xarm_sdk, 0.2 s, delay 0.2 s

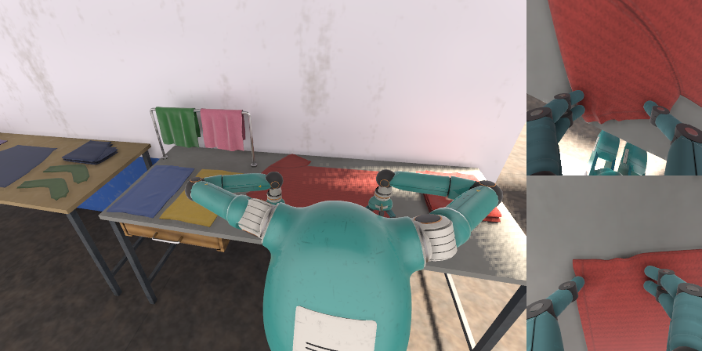R 422 -171 825, 0 0 -100, 0 100 0, 84, tips 0 -51 145, 12 50 146, -12 50 146. L 326 253 825, -6 0 -100, 47 -88 -3, 84, tips 0 51 146, 12 -50 147, -12 -50 147. Base. Camera -534 40 1683, 80 23 -55, 24 -97 -6
right.set_servo_cartesian([422.1, -171.4, 825.1, -179.8, 0.3, 179.9])
right.set_gripper_position(567)
right.move_thumb(0.0, -51.3, 145.4)
right.move_index(11.5, 50.0, 146.5)
right.move_middle(-11.5, 50.0, 146.3)
left.set_servo_cartesian([326.0, 252.5, 825.0, -178.2, 2.9, 28.2])
left.set_gripper_position(567)
left.move_thumb(0.0, 51.0, 145.7)
left.move_index(11.5, -50.2, 146.9)
left.move_middle(-11.5, -50.1, 146.8)
base.move(0.0, 0.0, 0.0)

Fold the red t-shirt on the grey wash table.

right.set_servo_cartesian([421.0, -171.4, 823.2, -179.9, 0.3, 179.9])
right.set_gripper_position(575)
right.move_thumb(0.0, -51.9, 145.4)
right.move_index(11.5, 50.6, 146.5)
right.move_middle(-11.5, 50.4, 146.3)
left.set_servo_cartesian([326.0, 252.6, 822.9, -178.2, 2.9, 28.2])
left.set_gripper_position(571)
left.move_thumb(0.0, 50.9, 145.6)
left.move_index(11.5, -50.6, 146.9)
left.move_middle(-11.5, -50.5, 146.8)
base.move(0.0, 0.1, 0.0)
